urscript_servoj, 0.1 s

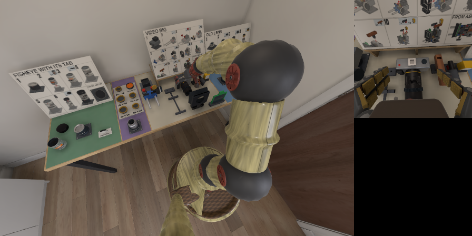R joints 15 -8 38 100 32 19 -45, 640 -109 104, 57 3 -82, 5 -100 0, 132. Torso joints 40. Base. Camera 37 168 713, 46 -16 -87, -33 -94 0
servoj([0.2567, -0.1363, 0.6600, 1.7394, 0.5641, 0.3344, -0.7873])
rq_move(0)
set_torso([0.040])
set_base([0.000, 0.000, 0.0000])

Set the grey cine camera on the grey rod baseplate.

servoj([0.2522, -0.1144, 0.6764, 1.7174, 0.5835, 0.3192, -0.8049])
